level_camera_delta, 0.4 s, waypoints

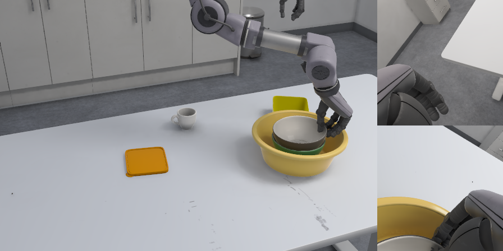R 380 706 1207, -26 97 3, 94 25 22, 0, tips 15 40 124, 21 53 125, 5 56 125, -11 50 122, -29 51 110. L 387 591 1882, -17 98 2, -97 -17 14, 26, tips 15 -27 124, 22 -67 125, 5 -68 125, -13 -67 122, -32 -68 110. Base. Camera 801, 0 50 87, 100 0 0

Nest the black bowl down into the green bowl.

R500509501503501489500t506531484i499484493m500488494r500501500l500501500 L501500500t500500500i500500500m500500500r500500500l500500500 B500500500
